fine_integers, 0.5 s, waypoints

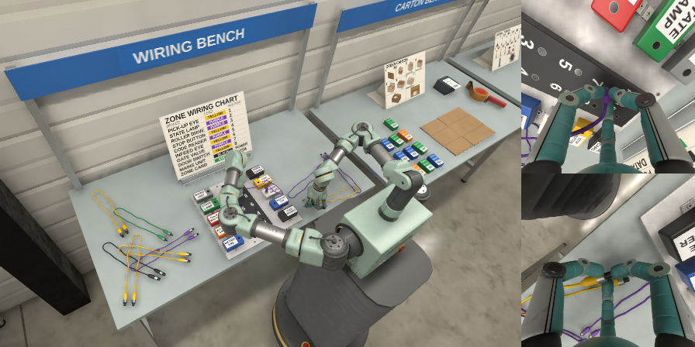R 345 -42 36, 0 0 -100, 94 33 0, 13, tips 0 -15 132, 11 6 131, -14 7 132. L 580 252 73, 0 0 -100, 48 88 0, 8, tips 0 9 146, 12 -7 146, -12 -7 146. Base. Camera -163 764 1332, 48 -42 -77, -58 -81 9
34485,-4161,3630,18195,25592,-59,1316,0,-1541,13205,1097,642,13120,-1386,720,13166,57975,25184,7270,-7790,-30395,33,849,0,935,14623,1158,-708,14641,-1173,-730,14600,0,0,0

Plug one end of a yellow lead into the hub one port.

35606,-9041,9329,17047,24001,-478,0,0,-739,12706,880,432,12993,-682,-180,12464,57907,25150,7607,-7801,-30397,41,2109,0,1832,14674,1782,-1023,14688,-1811,-1057,14639,4,-16,-3
